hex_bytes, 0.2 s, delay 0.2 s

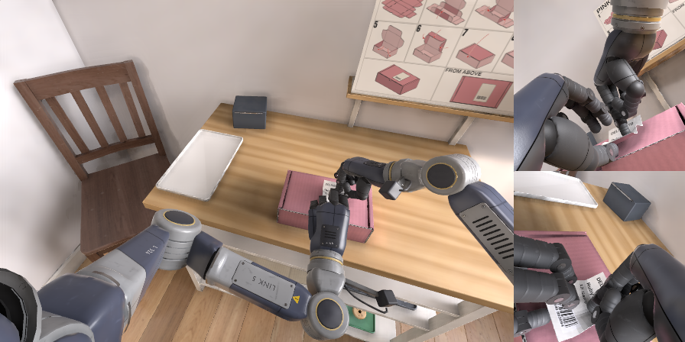R 201 481 390, -28 96 6, -50 -19 85, 0, tips 21 44 80, 18 45 124, 6 43 75, -10 41 66, -22 39 60. L 177 466 339, 23 50 84, -6 86 -50, 19, tips 16 -27 126, 24 -61 125, 6 -61 125, -10 -40 66, -21 -39 59. Base. Head 12 46. Camera 1337, 0 72 69, 100 0 0

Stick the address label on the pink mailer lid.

800800800800800800FFF8008008007F98108008008008008008008008008008007FA879732800800800D9B8067E07FA800800800800800800800800800800800800800800800800800
